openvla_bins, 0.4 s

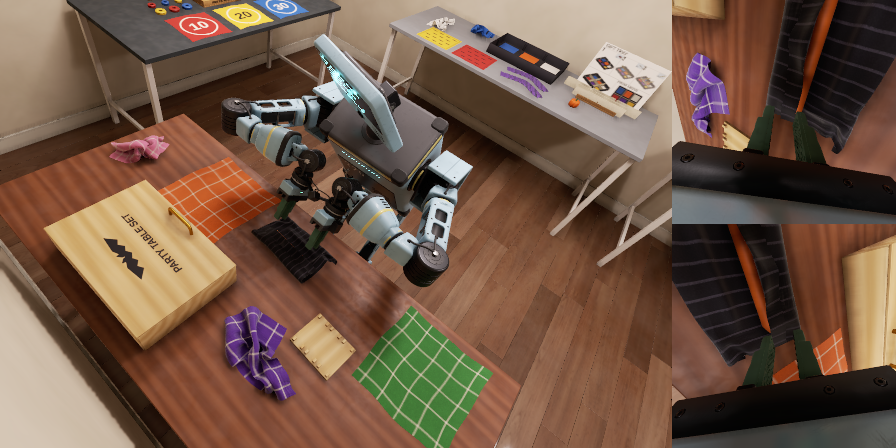R -178 -29 1177, -51 79 34, -49 5 -87, 24. L -72 64 1126, -50 80 33, 49 -5 87, 24. Base. Camera 1005, 19 -62 -76

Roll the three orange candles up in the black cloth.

128 127 125 137 136 124 56 128 127 125 137 136 124 56 128 128 128
